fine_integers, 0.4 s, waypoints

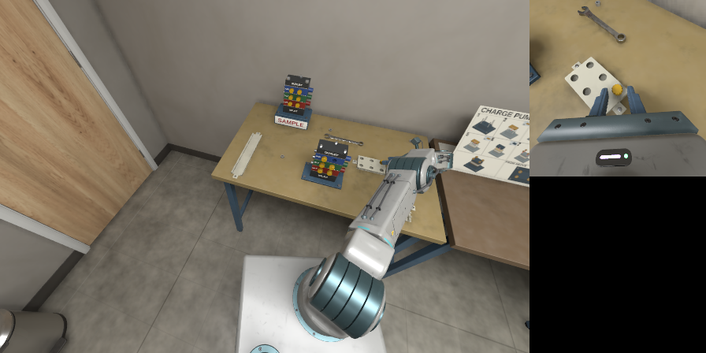R 673 -424 48, 60 37 -71, 53 -85 0, 34. Base. Camera -2 152 808, 59 2 -80, 3 -100 0
67322,-42377,4817,-26205,-7494,-10840,3399,0,0,0

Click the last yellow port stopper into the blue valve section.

68769,-41446,3133,-26214,-7486,-10871,3399,-4,0,2
